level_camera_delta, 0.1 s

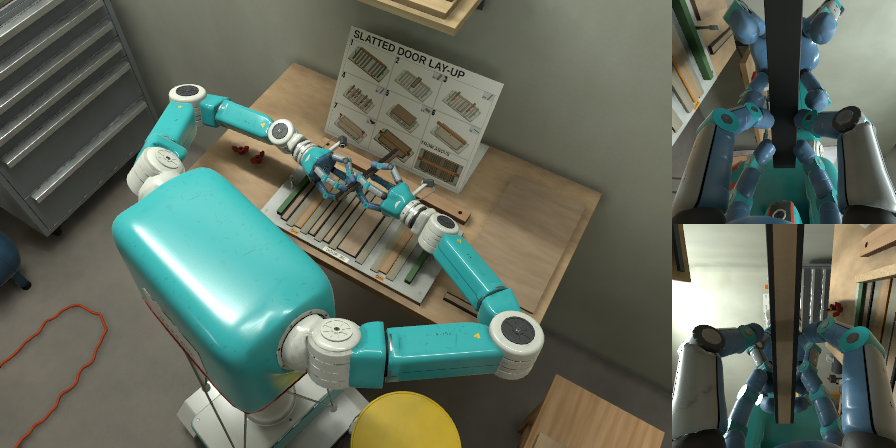R 43 1022 795, -68 0 73, -52 71 -48, 49, tips 0 -31 123, 31 0 123, 0 32 123, -31 0 123. L -3 1022 767, 69 0 -73, 51 -71 48, 26, tips 0 20 121, 20 0 121, 0 -19 121, -20 0 121. Base. Camera 2005, -2 84 55, 100 3 0

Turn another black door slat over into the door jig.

R499500502500500500500t500500500i500500500m500500500r500500500 L500500500500500500485t500482490i474501484m501525486r526501485 B500500500
